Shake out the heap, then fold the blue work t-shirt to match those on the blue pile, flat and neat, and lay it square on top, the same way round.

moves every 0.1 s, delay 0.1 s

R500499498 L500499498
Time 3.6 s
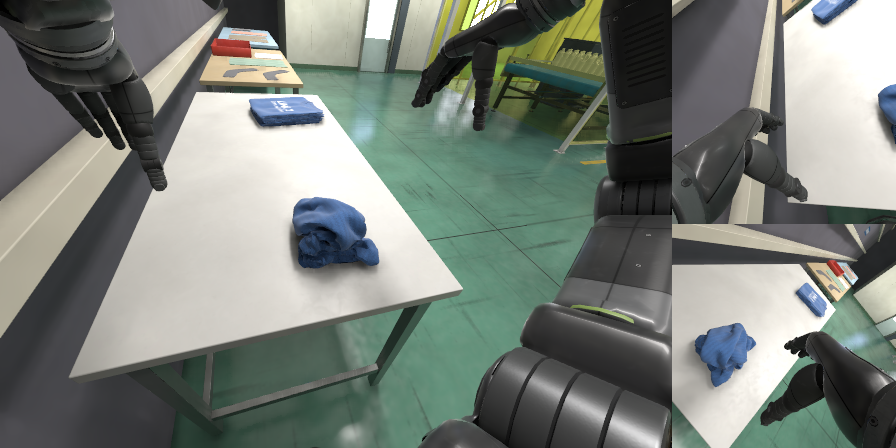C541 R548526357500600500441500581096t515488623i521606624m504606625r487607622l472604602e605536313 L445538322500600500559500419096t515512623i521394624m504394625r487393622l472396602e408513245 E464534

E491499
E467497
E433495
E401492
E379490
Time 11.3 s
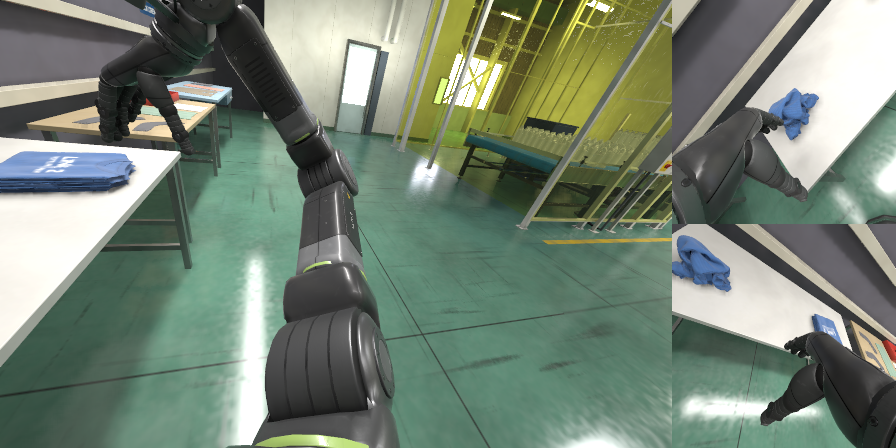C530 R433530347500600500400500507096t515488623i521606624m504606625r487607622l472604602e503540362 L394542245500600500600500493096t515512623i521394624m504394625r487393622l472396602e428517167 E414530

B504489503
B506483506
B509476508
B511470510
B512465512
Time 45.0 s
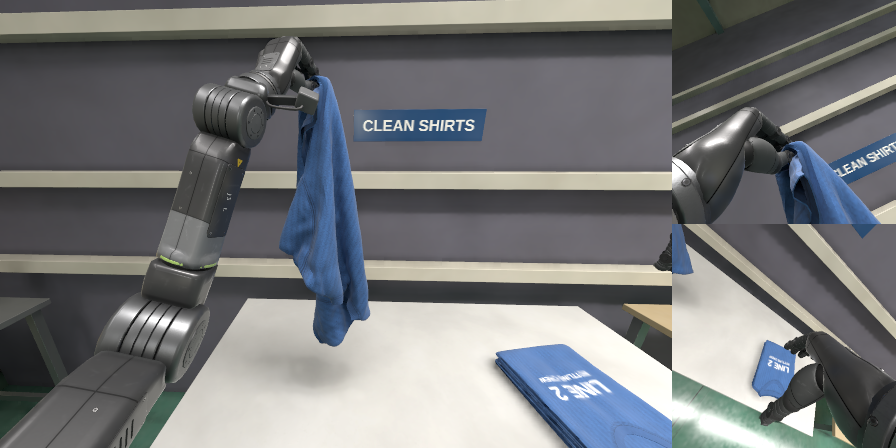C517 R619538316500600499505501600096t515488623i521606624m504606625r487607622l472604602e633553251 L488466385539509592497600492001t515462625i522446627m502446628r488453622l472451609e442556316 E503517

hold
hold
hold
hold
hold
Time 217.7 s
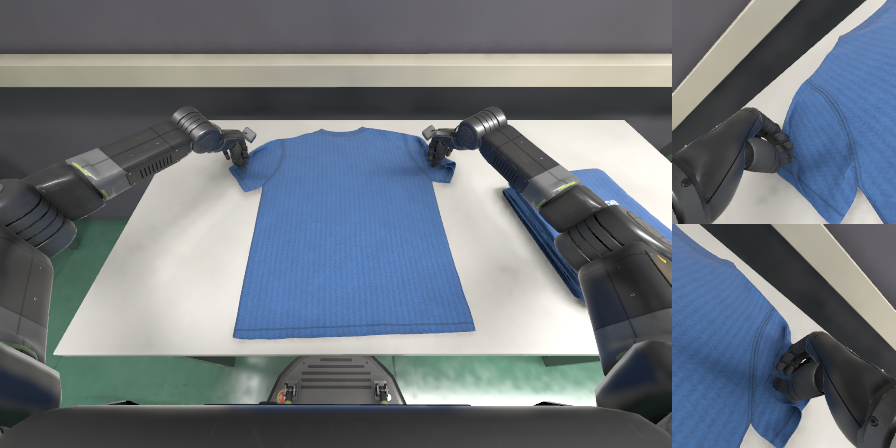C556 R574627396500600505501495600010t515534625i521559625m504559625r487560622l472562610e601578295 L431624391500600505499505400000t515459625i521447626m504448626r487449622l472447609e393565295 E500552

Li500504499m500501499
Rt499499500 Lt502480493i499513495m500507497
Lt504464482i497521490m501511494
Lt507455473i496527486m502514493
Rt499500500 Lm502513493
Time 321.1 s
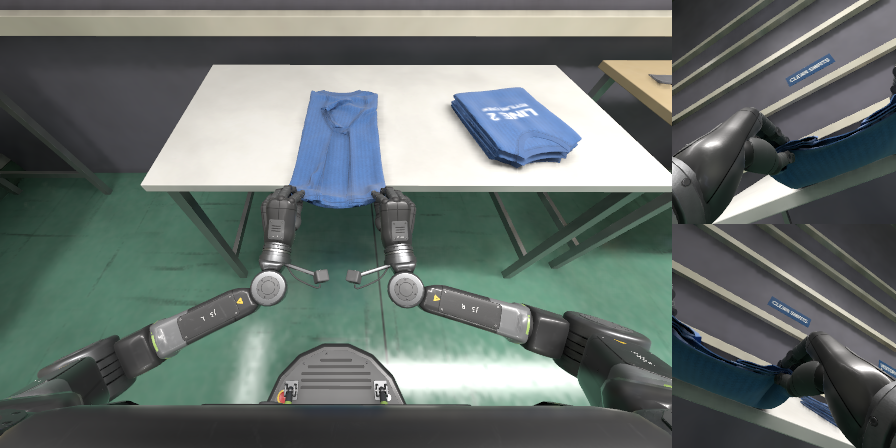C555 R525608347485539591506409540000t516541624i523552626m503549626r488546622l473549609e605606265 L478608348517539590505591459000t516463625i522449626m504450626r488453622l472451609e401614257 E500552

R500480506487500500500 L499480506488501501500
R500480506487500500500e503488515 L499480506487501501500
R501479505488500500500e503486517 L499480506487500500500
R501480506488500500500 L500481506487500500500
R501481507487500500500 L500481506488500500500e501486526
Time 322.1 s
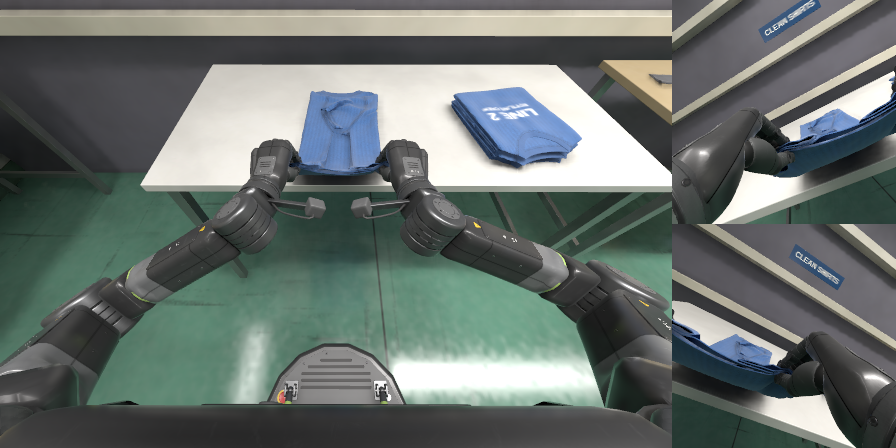C555 R525590354484576563507437577000t516541624i523552626m503549626r488546622l473549609e604592284 L478590354518576562504563422000t516463625i522449626m504450626r488453622l472451609e403601281 E500552

R500481508487500500500 L500482509487500501500t506454474
R500481508487500500500e493479521 L500481508488500500500
R500482508488500500500 L500481508488500500500
R501481509488500500500 L500481509488500500500
R500482509487500500500 L500482509488500500500
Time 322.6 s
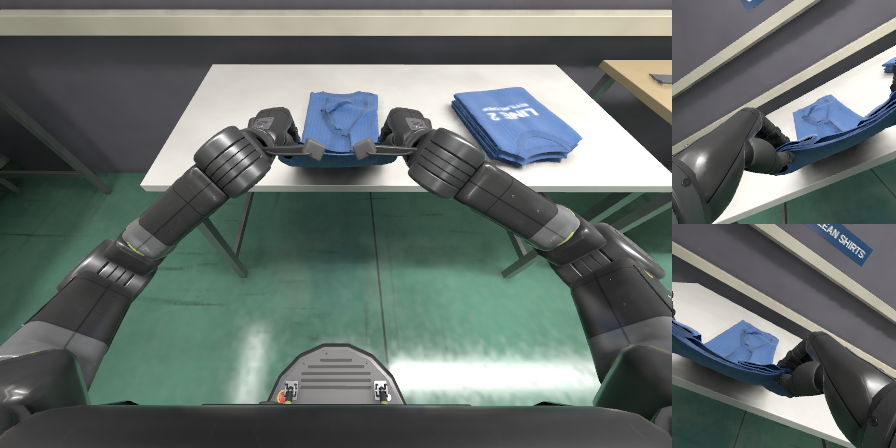C555 R525581358484589543507457590000t516541624i523552626m503549626r488546622l473549609e599582294 L478581359517589543504543410000t516463625i522448626m503449626r488453622l472451609e409591294 E500552

R500482509487500500500 L500482508487500500500
R500483507489500500500 L500483508488500500500e511477519
R500489504493500500500 L500488504493500500500
R500495500 L500495500
hold
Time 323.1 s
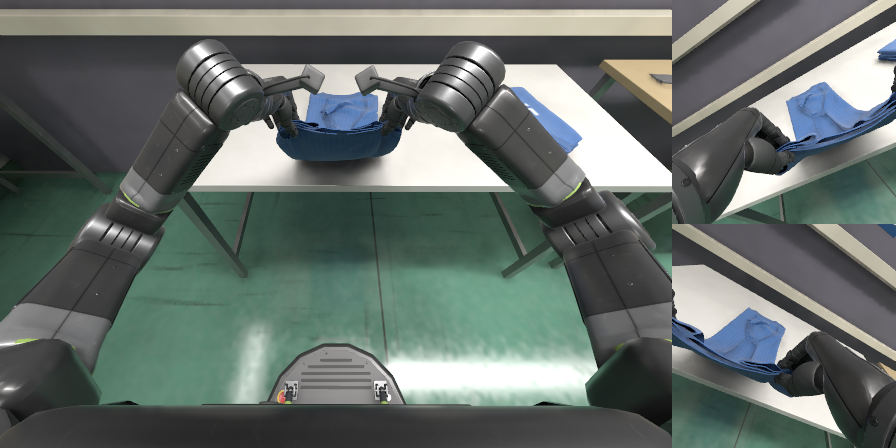C555 R525574361484595525506475597000t516541624i523553626m503549626r488546622l473549609e595575300 L478574362517595525504525403000t516462625i522448626m503449627r488453622l472451609e414583301 E500552

hold
hold
hold
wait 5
B501500500
B507500500
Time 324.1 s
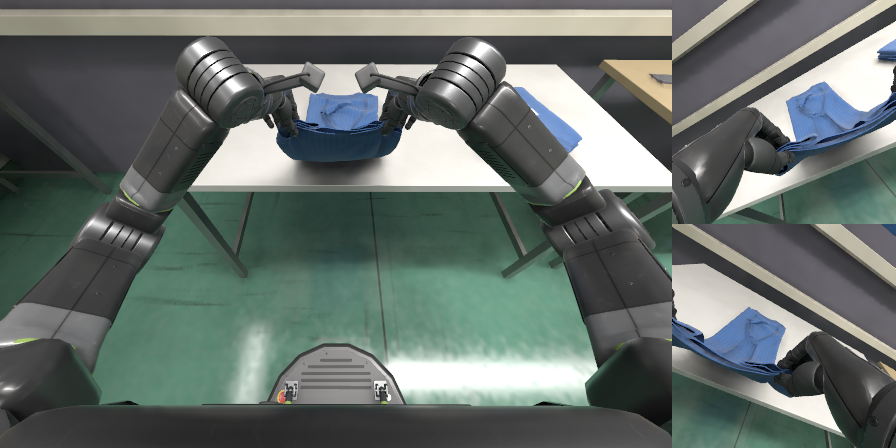C555 R525574361484595526506475597000t516541624i523553626m503549626r488546622l473549609e595575300 L478574362517595526504525403000t516462625i522448626m503449627r488453622l472451609e414583301 E500552

B516499499
B526498498
B535498498
B544498498
B550497497
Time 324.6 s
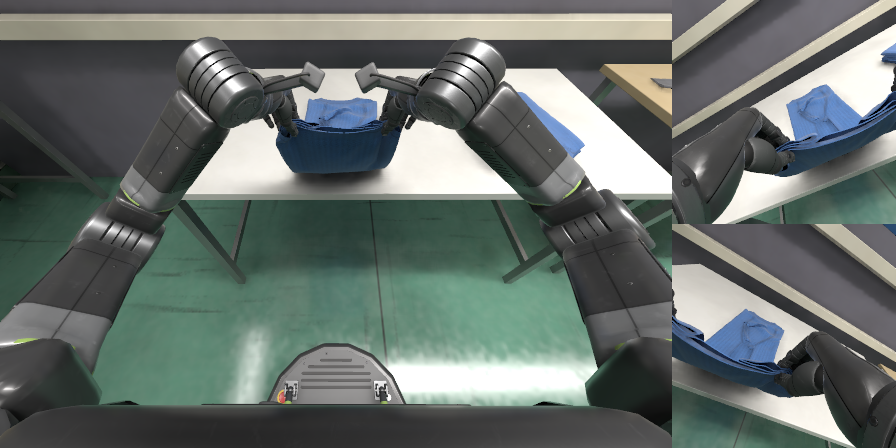C555 R525574362484595526507475596000t516541624i523553626m503549626r488546622l473549609e595575304 L478574363517595526504526403000t516462625i522448626m503449627r488453622l472451609e414583304 E500552

B554496497
B557496497
B558497497
B558497497
B556496497
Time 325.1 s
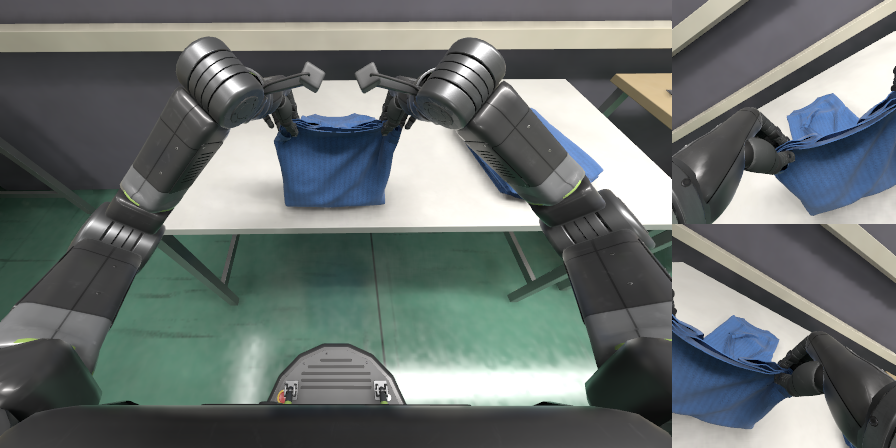C555 R525574362484595526506475597000t516541624i523553626m503549626r488546622l473549609e595575303 L478574362517595526504525403000t516462625i522448626m503449627r488453622l472451609e414583304 E500552

B551497497
B546497497
B539498498
B529498499
B520499499
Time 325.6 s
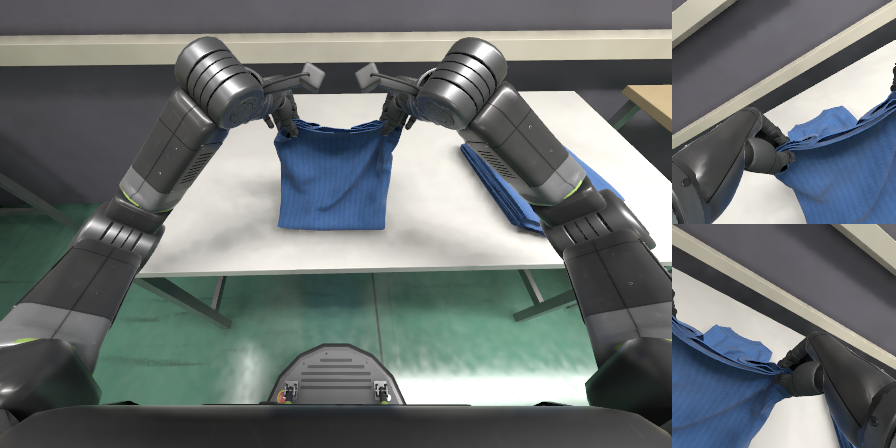C556 R525574361484595526506475597000t516541624i523553626m503549626r488546622l473549609e595575300 L478574361517595525504525403000t516462625i522448626m503449627r488453622l472451609e413583301 E500552

B510499499
hold
hold
hold
hold
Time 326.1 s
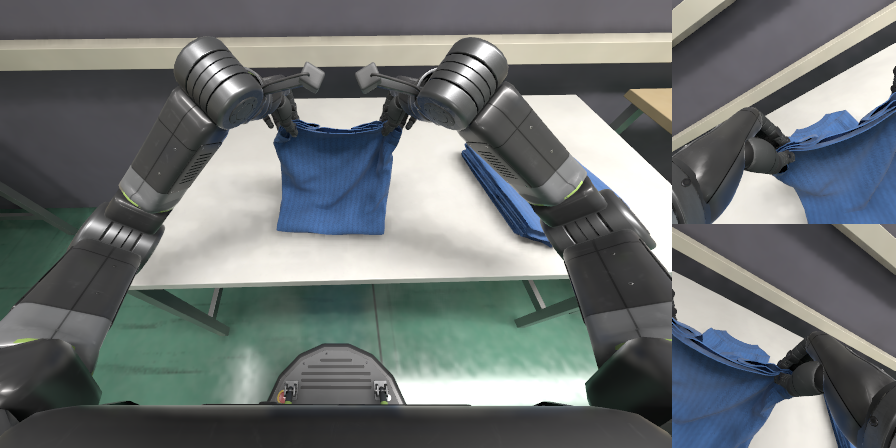C555 R525574361484595526506475596000t516541624i523553626m503549626r488546622l473549609e595575300 L478574362517595526504526403000t516462625i522448626m503449627r488453622l472451609e413583301 E500552

hold
R500499500
L500498498
hold
hold
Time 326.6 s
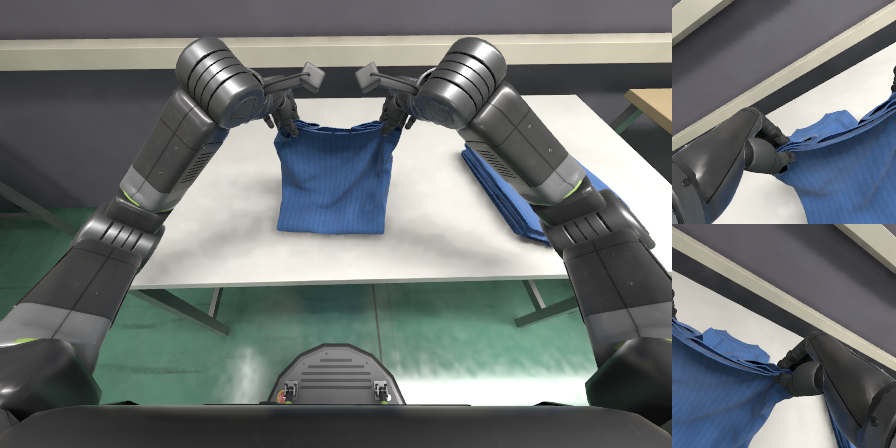C555 R525574361484595526506475597000t516541624i523553626m503549626r488546622l473549609e595575300 L478574362517595526504525403000t516462625i522448626m503449627r488453622l472451609e414583301 E500552

hold
hold
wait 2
R498505510496500500500 L498505511496500500500
R496511522492501500500 L496511523492501500500
R495514527490501501500 L496514529490501500500
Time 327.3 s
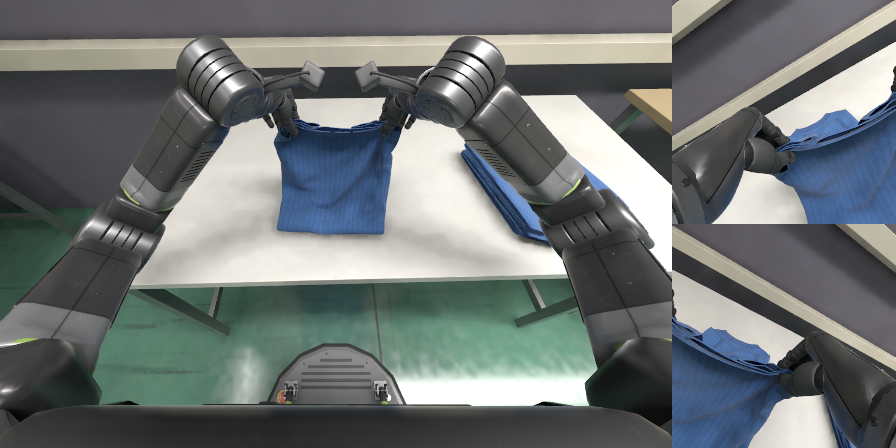C555 R525576365484596522507479598000t516541624i523553626m503549626r488546622l473549609e592575302 L478576366517596522504521402000t516462625i522448626m503449627r488453622l472451609e415583302 E500552

R496514526490501501500 L496513528490501501500
R497514525490501500500 L496513526490501501500
R497514524491501500500 L497514525491501500500
R498516524491500500500 L498517524491500500500
R499518523492500501500 L500518523491500500500
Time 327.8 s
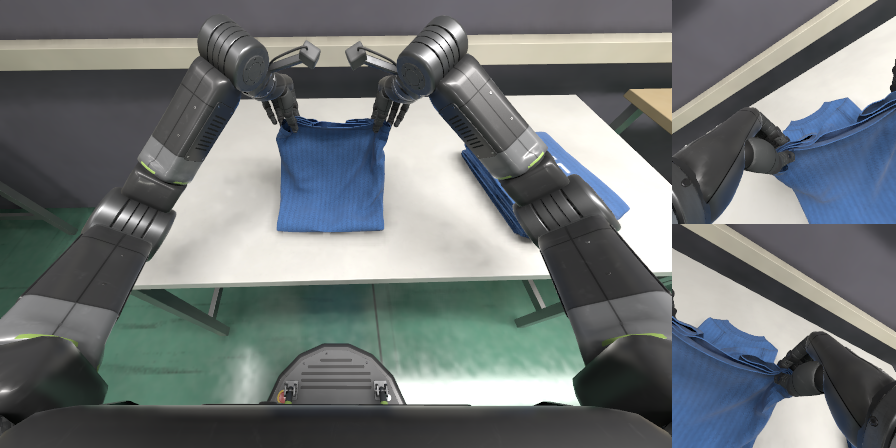C555 R523585378484599503508498600000t516542624i523553626m503549626r488546622l473549609e582573307 L476585380517599502502502400000t516462625i522448626m503449627r488453622l472451609e422578306 E500552

R500519523492500501500 L500519524491500501500
R500520523492500500500 L500520524492500501500
R500520523491500500500 L500520523492500500500
R500517521492501500500 L500518521493499500500
R500510513496501500500 L500510512496499500500
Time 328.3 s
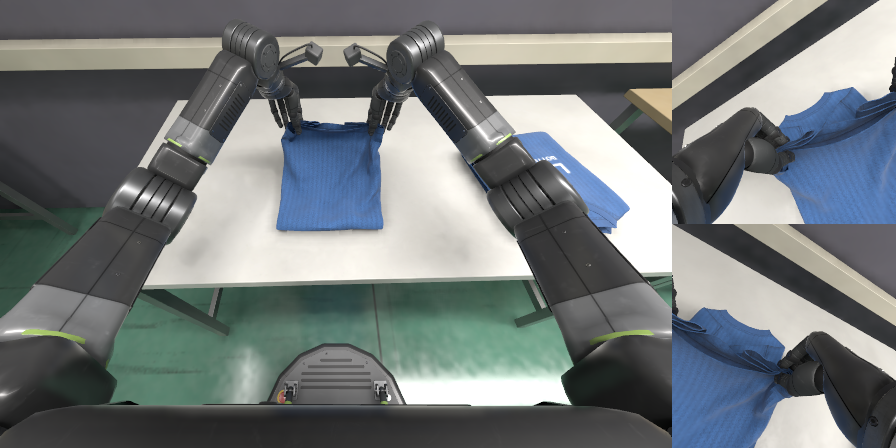C556 R523596391483597486508516598000t516542624i523553626m503549626r488546622l473549609e570568311 L476596392516597485501484401000t516462625i522448626m503449627r488453622l472451609e433571311 E500552

L500502503499500500500
hold
L500498498
R500499499500500500500
hold
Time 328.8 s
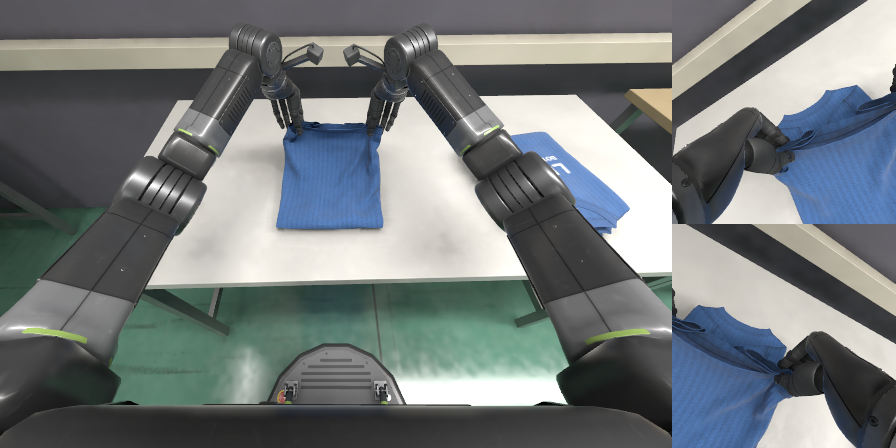C555 R523598393483597484508518598000t516542624i523553626m503549626r488546622l473549609e569568311 L476598395517597483502482402000t516462625i522448626m503449627r488453622l472451609e434570311 E500552

hold
R500499498 L500499497 B501500500
R500498495 L500498495 B503500500
R501499494 L500498494 B505500500
R501499493 L500499493 B506500500
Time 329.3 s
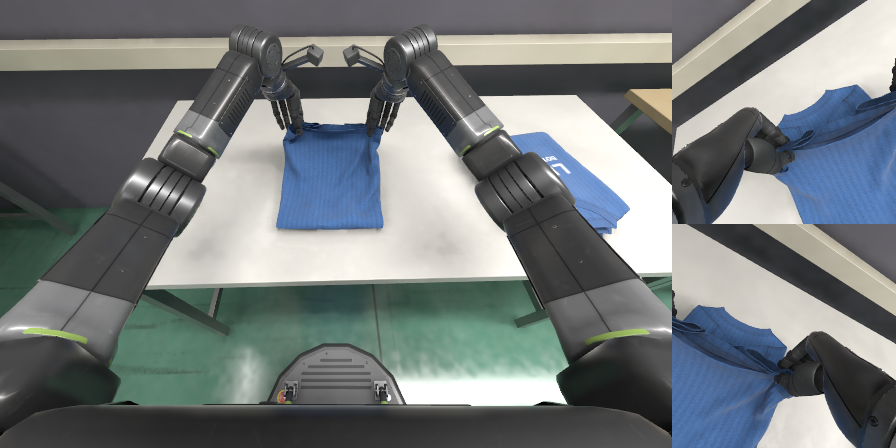C555 R523598392483597484508518598000t516542624i523553626m503549626r488546622l473549609e570569312 L476598394516597483502482402000t516462625i522448626m503449627r488453622l472451609e433571312 E500552

R500499491 L500500491 B508500500
R500498488 L500499488 B510500500
R500499487 L500499487 B512500500
R500500486 L500499486 B513500500
R500499486e510503497 L499499485 B514500500
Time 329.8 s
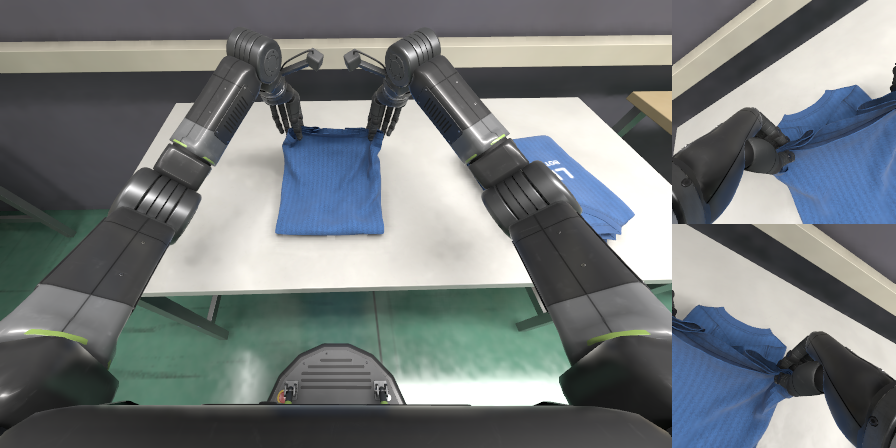C555 R523598387483597484508518598000t516542624i523553626m503549626r488546622l473549609e574572310 L476598388516597483502483402000t516462625i522448626m503449627r488453622l472451609e429576310 E500552

R500499484 L500498485 B515500500
R500498483 L500499484 B515500500
R500499483 L500499483e491504496 B515500500
R500498483 L500498482 B516500500
R500499483 L500498483 B516500500
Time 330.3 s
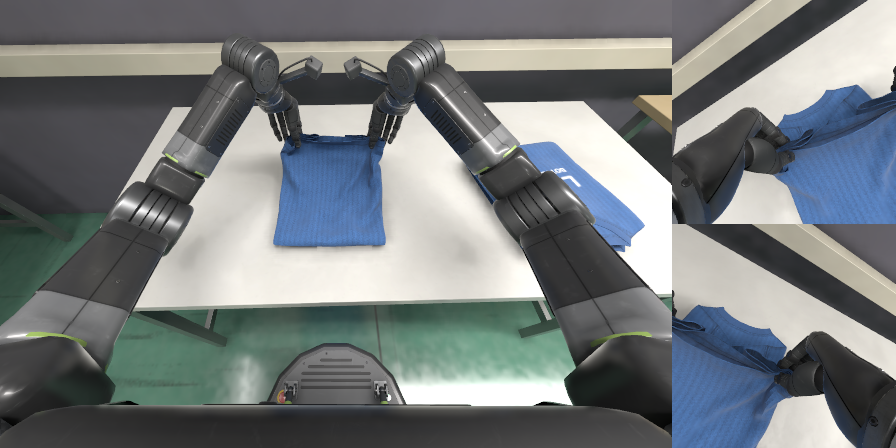C555 R523598378483597484509518598000t516542624i523553626m503549626r488546622l473549609e580575308 L476598380516597483502483402000t516462625i522448626m503449627r488453622l472451609e424580307 E500552

R500500484 L500500484 B515500500
R500499484 L499499485 B515500500
R500498485 L499498485 B514500500
R500498487 L500499487 B513500500
R500498488 L500499487 B511500500
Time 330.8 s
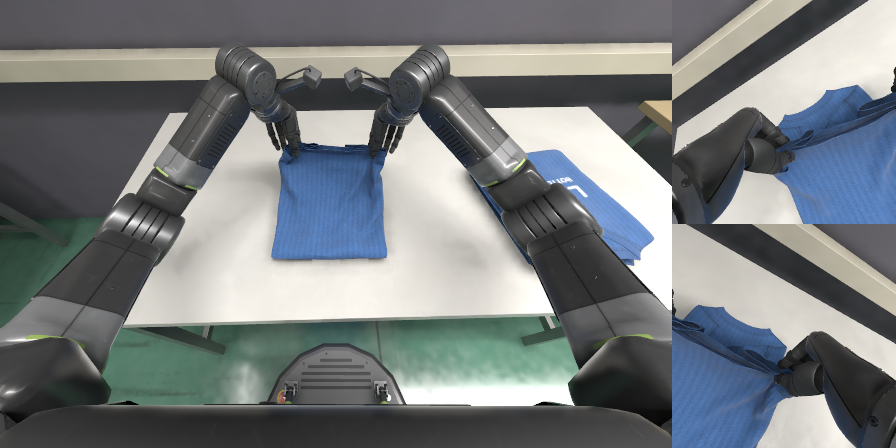C555 R523598370483597484509518598000t516542624i523553626m503549626r488546622l473549609e583578305 L476598372516597483502482402000t516462625i522448626m503449627r488453622l472451609e421583304 E500552

R500499489 L500499489 B510500500
R500499490 L500498491 B508500500
R500499493 L500498493 B506500500
R500499495 L500499495 B504500500
L500499496 B503500500
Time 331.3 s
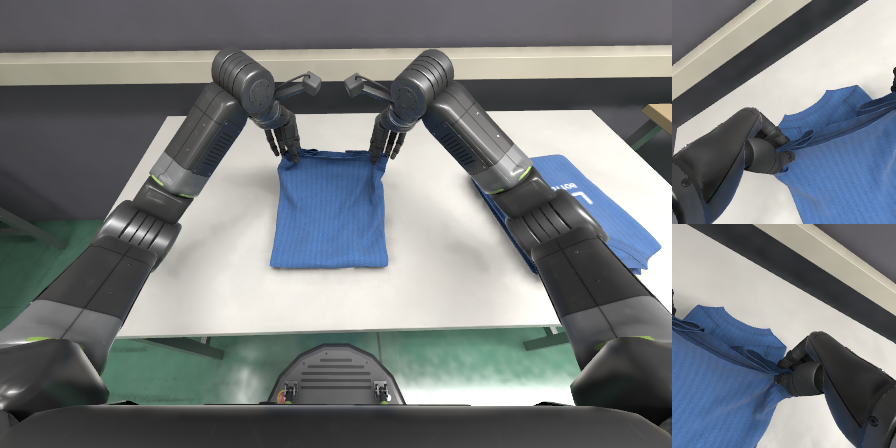C555 R523598366483597484508518598000t516542624i523553626m503549626r488546622l473549609e585579303 L475598368516597483502482402000t516462625i522448626m503449627r488453622l472451609e419585302 E500552

hold
hold
hold
hold
R500499499
R500500500 L500500500
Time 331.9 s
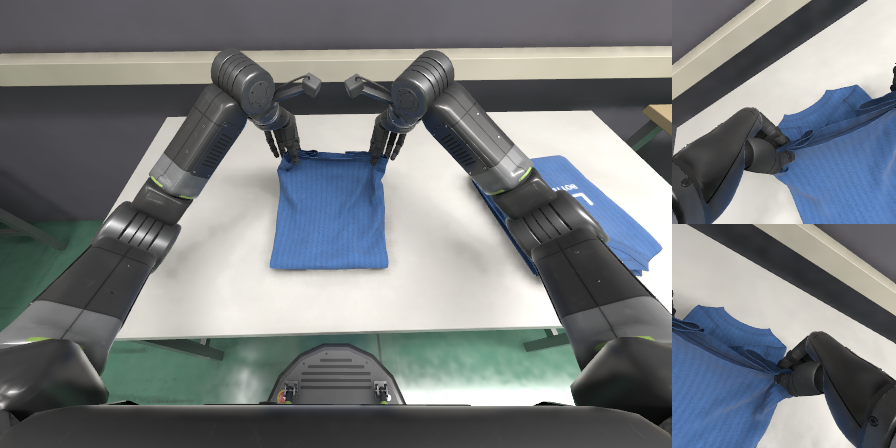C555 R523598366483597484508518598000t516542624i523553626m503549626r488546622l473549609e585579303 L475598367516597483502482402000t516462625i522448626m503449627r488453622l472451609e419585302 E500552

R499504505498500500500 L499504504498500500500
R497510510496499500500 L498510509496499500500
R497512513496499500500 L497512512496499500500
R497512514496499500500 L496513512496499500500
R497512513496499500500 L497513511496499500500
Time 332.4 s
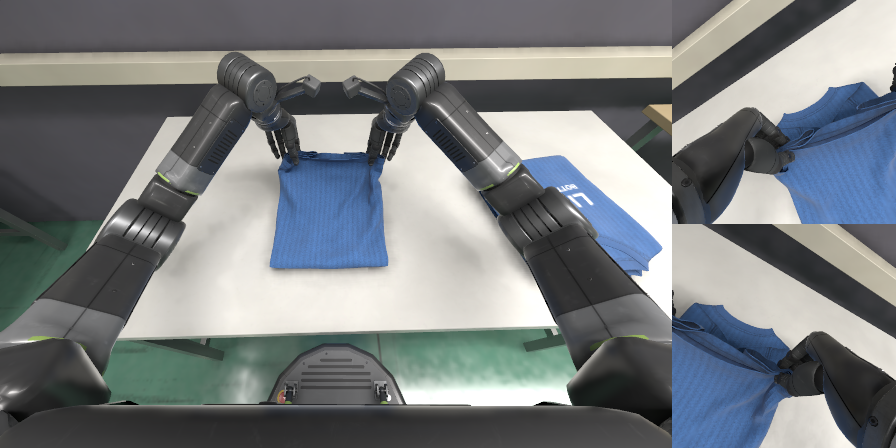C555 R522603371483596477507524597000t516542624i523553626m503549626r488546622l473549609e580579305 L474603372517596477503476403000t516462625i522448626m503449627r488453622l472451609e422584303 E500552

R497513513496499500500 L497513511496499501500
R497513513496499500500 L497512512496499501500
R497512513496499500500 L497512512496499500500
R498513513496500500500 L499514511495499500500
R499515511496500500500 L499515511495499500500
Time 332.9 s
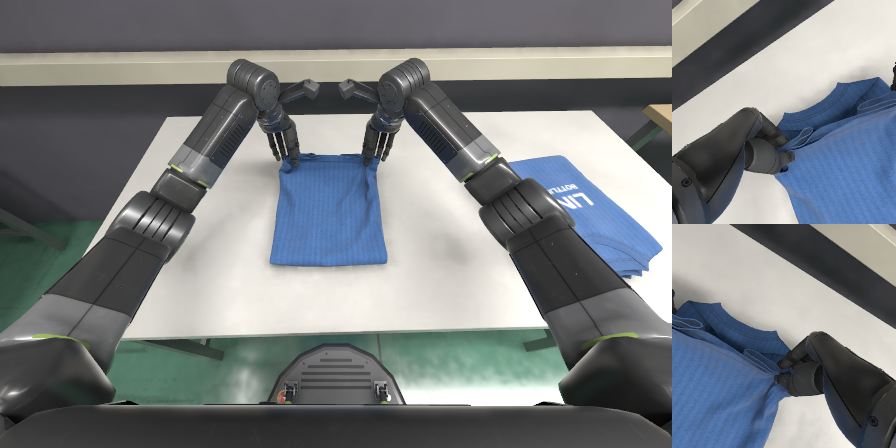C555 R520611378483593469505533594000t516542624i523553626m503549626r488546622l473549609e572577308 L473611379517593468505467406000t516462625i522448626m503449627r488453622l472451609e427582306 E500552

R500516510495500500500 L500515511495500500500
R500515511495500500500 L500515510496500500500
R500514511495500500500 L500515510496500500500
R500515510496500500500 L499515510495500500500
R500509506498500500500 L500509506
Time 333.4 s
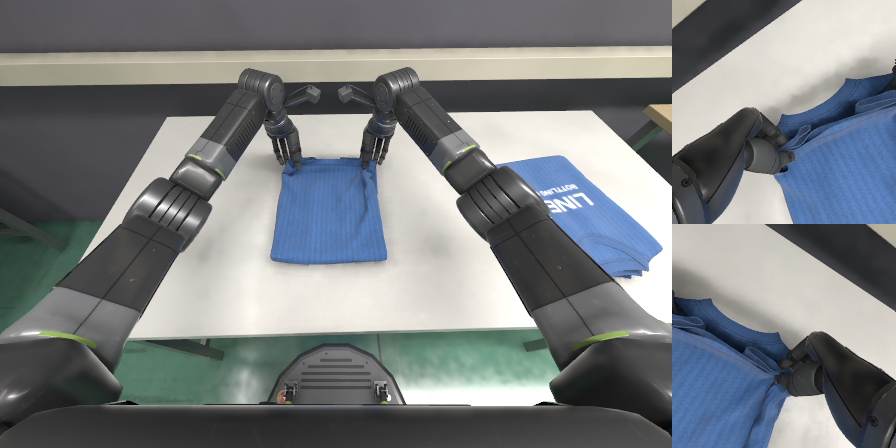C555 R520620384483590459505542591000t516542624i523553626m503549626r488546622l473549609e562573311 L473620384517590459504458409000t516462625i522448626m503449627r488453622l472451609e436577309 E500552

hold
hold
hold
hold
hold
hold
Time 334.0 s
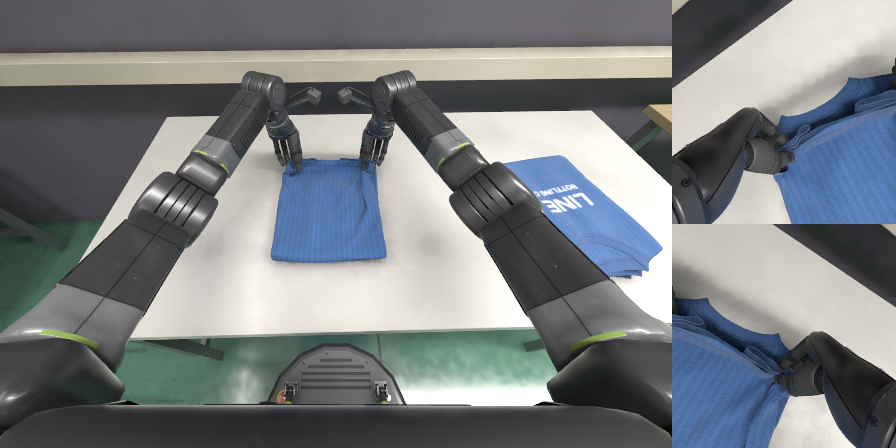C555 R520621385483590459505542590000t516542624i523553626m503549626r488546622l473549609e561573311 L473621385517590459505458410000t516462625i522448626m503449627r488453622l472451609e437576310 E500552

hold
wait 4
R500498500t505540476r500501500 L500498500t505456475i496527486m502514492l500500501
R500498501t503526486i497485493m501497496r499509502l497508502 L500498501t503470485i498515493m501504496r499491502l497492502
R500498501501500500500t500495498i499509500m500520501r498524502l497524502 L500498502501500500500t500501497i500490500m501489498r499478502l497480503
R500498501502500500500t499471501i498527500m500529500r499532500l499531500 L500498502t499525500i499474500m500471499r500471500l501468500
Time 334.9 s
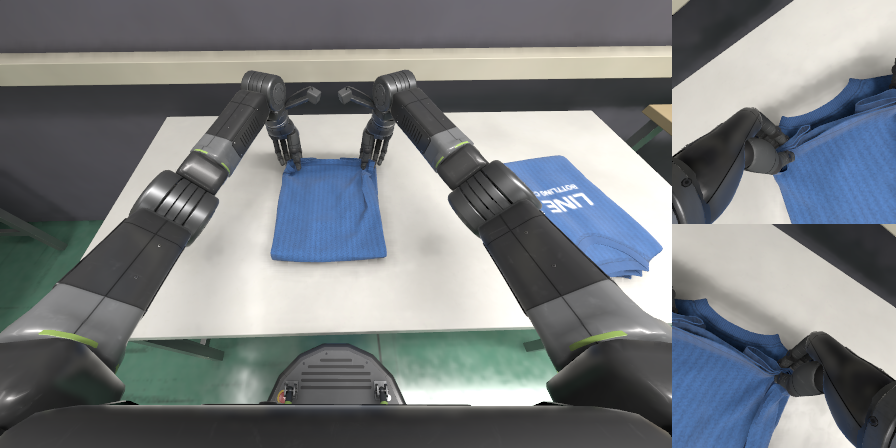C555 R520621386483590459505542591000t516543623i523556627m503554626r487557624l470559611e560572311 L473621386517590459505458409001t516461624i521444627m503445626r487443623l469442611e437576310 E500552

R500498501t499465501i499527499m501525500r501523499 L500497501502500500500t499531500i499475499m501474499r500474498l502477499
R500498501501500500500i498521498m501516499r502510498l501512498 L501497501i499478498r501485498
R500498501501500500500t500490499i499508498m500508499r501506499l502506499 L500499501t500509500i500491499m501492500r501493499l502493498
R500498501501500500500t500499500i499502500 L500498501501500500500t500501500
R500498501501500500500m500501500 L500498501m500498500r500499500l501497499
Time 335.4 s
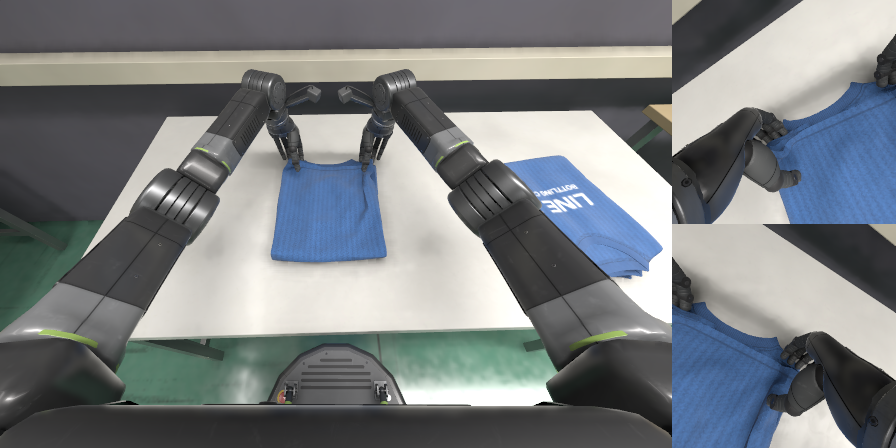C555 R520621387483591461505540591059t515510624i521584625m504583625r488582622l472585609e560572311 L473620387517591461505460409058t515490624i521416625m504417625r488417621l472415609e438575310 E500552

R500497501502500500500i500499500 L500498501501500500500i500501500
R500497501 L500498501502500500500
R500498501 L500498501
R500498502501500500500 L500499501
L500498502501500500500
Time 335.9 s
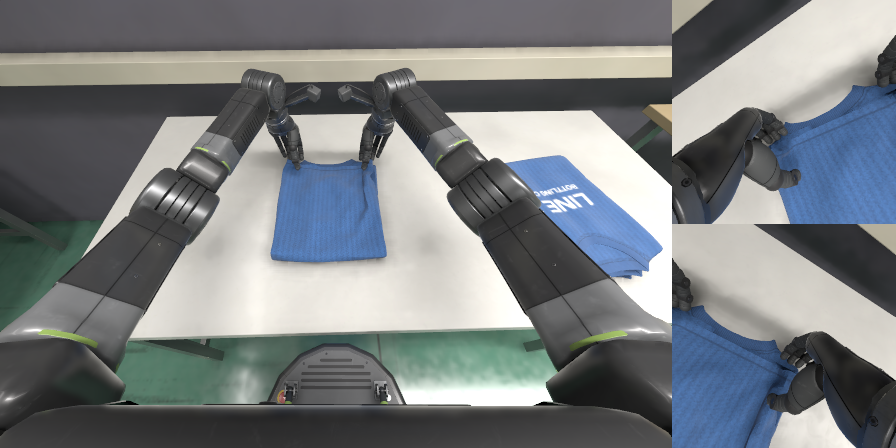C555 R520620389483591463505538592057t515510624i521583625m504583625r488583622l472585609e559571312 L473620389517591463505462408057t515489624i521417625m504417625r488417621l473415609e438575310 E500552

R500499501501500500500 L500498501
R500498501 L500498501502500500500
R500498501502500500500 L500498501
R500498501 L499498501
R501499501 L500498501501500500500
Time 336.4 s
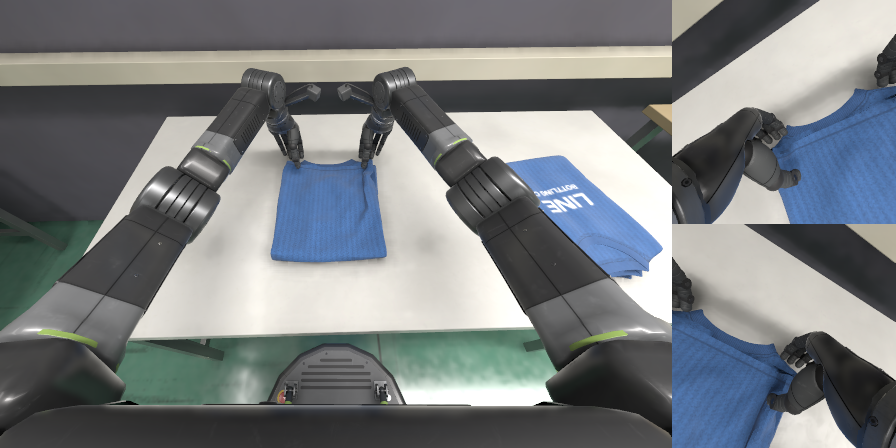C555 R520620390483592465505536593057t515510624i521583625m504583625r488583622l472585609e559571312 L473620390517592465505463407057t515489624i521417625m504417625r488417621l473415609e438574311 E500552

R500498501501500500500 L500498501
R500498501 L500498501501500500500
R500498501501500500500 L500497501502500500500
L500498501
hold
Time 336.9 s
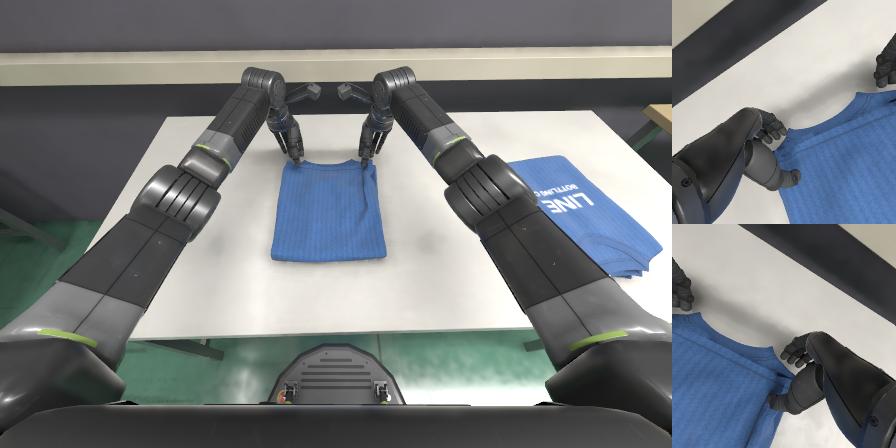C555 R520620391483593466505535594057t515510624i521583625m504583625r488583622l472585609e558570312 L473620392517593467505466406057t515489624i521417625m504417625r488417621l473415609e438574311 E500552

hold
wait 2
L500498498
R501498498 L500498497
hold
hold
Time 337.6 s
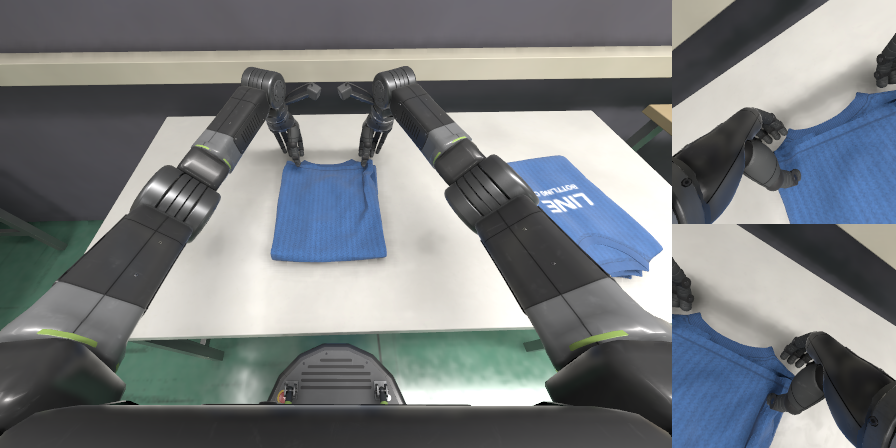C555 R520619391483593466505535594057t515510624i521583625m504583625r488583622l472585609e558570312 L473619391517593467505466406057t515489624i521417625m504417625r488417621l473415609e438574311 E500552

hold
R497495490505500500500
R493490480509500500500
R492489475510500500500
R491489476510500500500e526516489
R491494477510500500500
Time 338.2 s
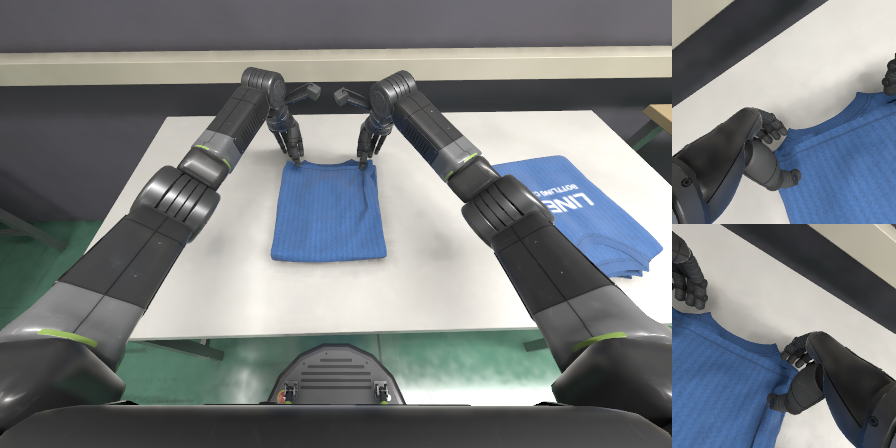C555 R517616384484596479505523597057t515510624i521583625m504583625r488583622l472585609e571580307 L473619391517593467505466406057t515489624i521417625m504417625r488417621l473415609e438574311 E500552

R491500478510500501500
R492506478510500501500
R493510478509500500500
R497513482507500500500
R501514486505500500500
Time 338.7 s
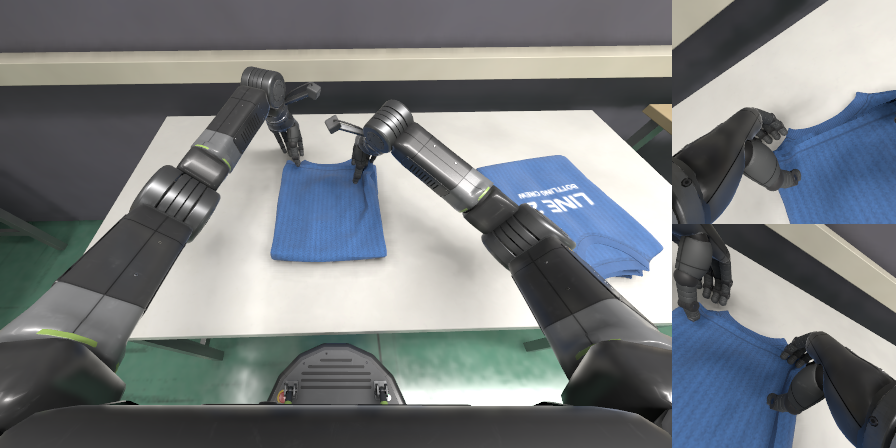C556 R513618373483599497506504600057t515510624i521583625m504583625r488583622l472585609e580589300 L473619391517593467505466406057t515489624i521417625m504417625r488417621l473415609e438574311 E500552

R502509492
hold
hold
hold
hold
hold
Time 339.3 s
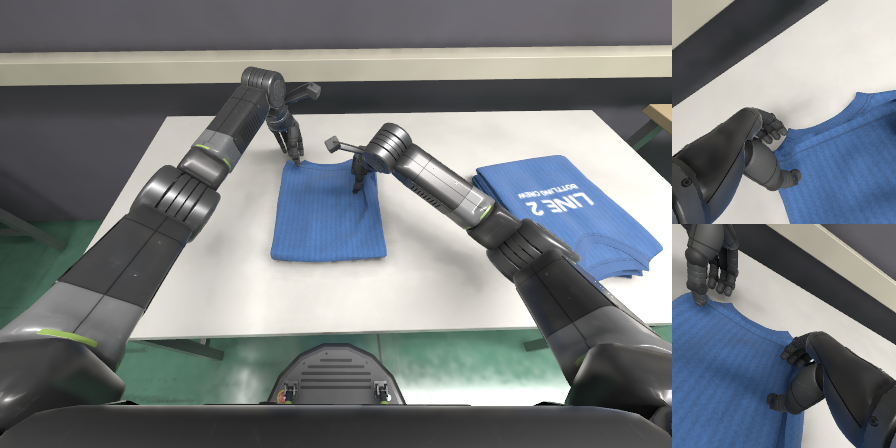C555 R514622371483599500506501600057t515510624i521583625m504583625r488583622l472585609e581591298 L473619391517593467505466406057t515489624i521417625m504417625r488417621l473415609e438574311 E500552

R500499500501500500500
R500499501
R500499500
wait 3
R505499499
R510499499
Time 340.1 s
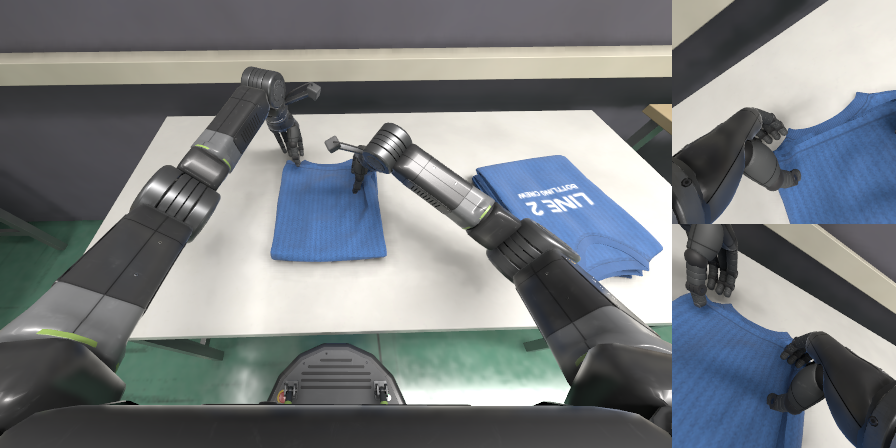C555 R514622372483599501506500600057t515510624i521583625m504583625r488583622l472585609e582591298 L473619391517593467505466406057t515489624i521417625m504417625r488417621l473415609e438574311 E500552

R513499499
R513499499
R513499499
R512499499
R512499499
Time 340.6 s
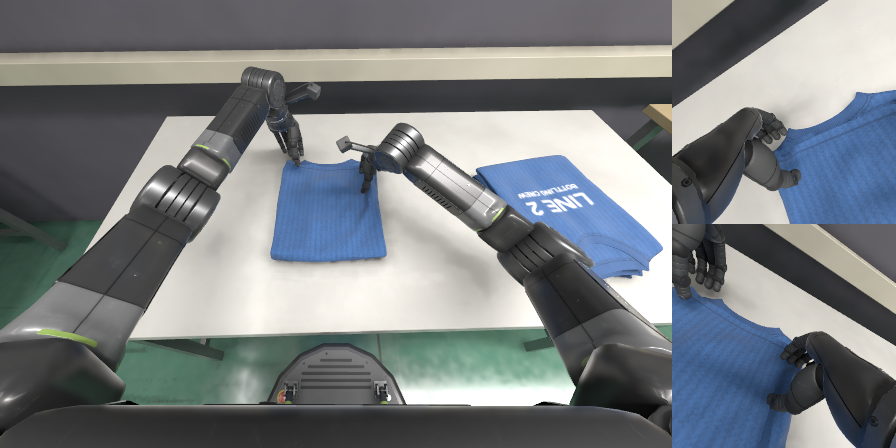C555 R521622372483599501506500600057t515510624i521583625m504583625r488583622l472585609e587591295 L473619391517593467505466406057t515489624i521417625m504417625r488417621l473415609e438574311 E500552

R512499499
R513499499
R513499499e510495497
R512499499
R512499500
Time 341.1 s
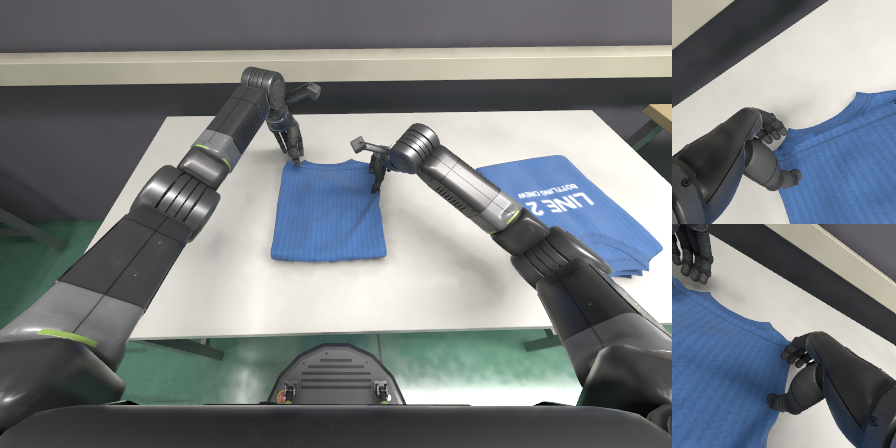C555 R527622372483599501506500600057t515510624i521583625m504583625r488583622l472585609e592590293 L473619392517593467505466406057t515489624i521417625m504417625r488417621l473415609e438574311 E500552

R512500499
R512499499
R512499499
R511499499
R507499499
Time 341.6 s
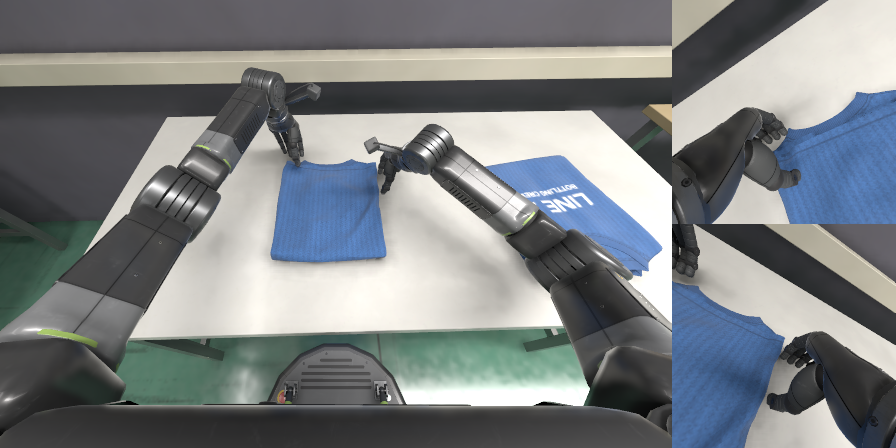C555 R534623372483599501506500600057t515510624i521583625m504583625r488583622l472585609e596590291 L473619392517593467505466406057t515489624i521417625m504417625r488417621l473415609e438574311 E500552

R502499499
hold
hold
R499493507498498499500 L498498499501501500500
R498487514496497498500 L498497500502502501500
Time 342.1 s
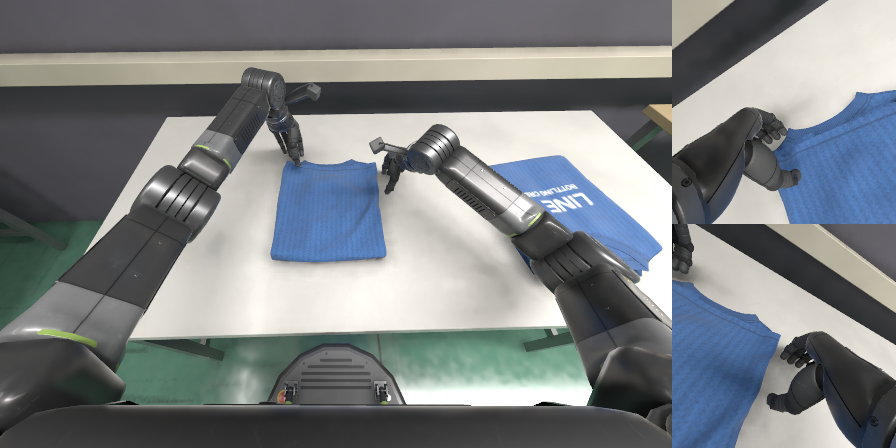C555 R535622373484599499505501600057t515510624i521583625m504583625r488583622l472585609e596589292 L472619392516593467504466406057t515489624i521417625m504417625r488417621l473415609e438574311 E500552

R497484518496497498500 L497497500503502501500
R498486517496497498500 L497496500503502500500
R496487517496497498500 L496497500503502501500
R494490517496498497500 L497497500503502501500
R491495517497499497500 L496498501503502502500
